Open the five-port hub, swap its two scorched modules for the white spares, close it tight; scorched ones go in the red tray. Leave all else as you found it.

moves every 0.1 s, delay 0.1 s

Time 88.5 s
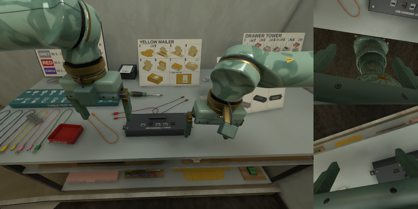C542 R538578303500600500400500504110e607517284 L466560305500600499600500496110e395511289

hold
B500500503
B501500512
B503500523
R499500500 L499500500 B504499534
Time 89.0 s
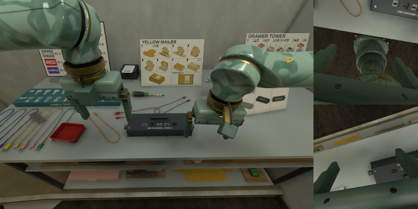C542 R538578303499600500400499504110e608517283 L466560305500600500600500496110e396511290

B505499545
B507499554
B508499561
B508500568
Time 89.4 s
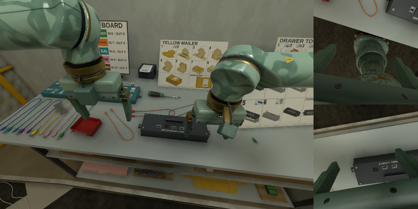C542 R538578303499600500400499504110e609517281 L466560305500600499600500496110e397511292

B508500572
B509499575
R500499499 B509499576
B509499575
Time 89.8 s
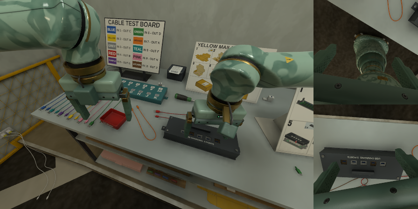C542 R538578303500600500400500504110e610517281 L466560305500600499600500496110e398511292

B508499572
B508500568
B507500561
B506499554
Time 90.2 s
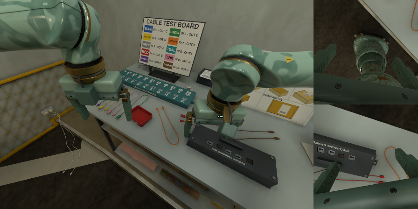C542 R538578303500600500400500504110e609517281 L466560305500600499600499496110e397511291

B505499546
B504500535
B503500524
B502500513
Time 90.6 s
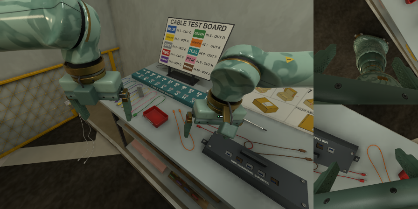C542 R538578303500600500400500504110e608517283 L466560305501600499600499496110e396511290

hold
hold
hold
hold
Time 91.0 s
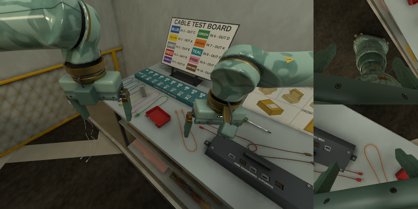C542 R538578303500600500400500504110e607517284 L466560305500600499600500496110e395511289

hold
R521504513500518500484 L480491500500500500473
R541508526500536500469 L460483501500500500460
R548508529500542500500 L452483501500500500463
R548508530500542499485 L449487502
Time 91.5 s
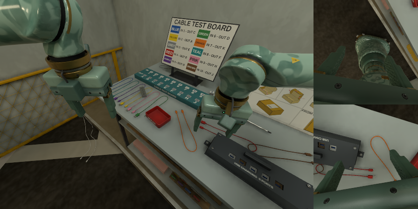C542 R546580309499600500405499531079e613520280 L458556305501600500600499496070e388511284

R548509530500542499500 L448490502
R548509530501543499492 L448491502500501501500
R548508530501542499500 L449490502
R548508530501542499500 L452490501e483501468
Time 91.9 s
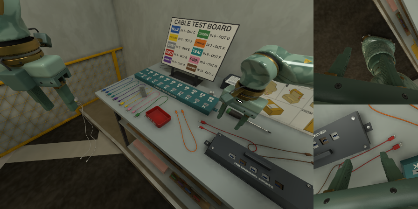C542 R568584323499600500443500582056e621525273 L435551306501600500600499496056e375515269

R549509531501543499500 L470494500e491495478
R549509531501542499500 Le498495492
R549511530500542499500
R548512530501543499500 L500500500
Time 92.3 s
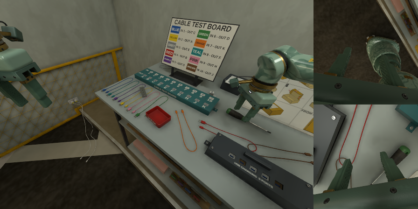C542 R589588336500600500504500600056e622528272 L422549307501600500600499495056e370515260

R546515530501543499500 L499500500
R540517526501539499500
R525512516501524499500
hold
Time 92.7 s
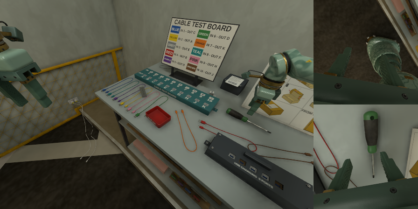C542 R608594349499600499563501578056e618533278 L422549307500600500600500495056e370515260

hold
hold
R500500500
hold
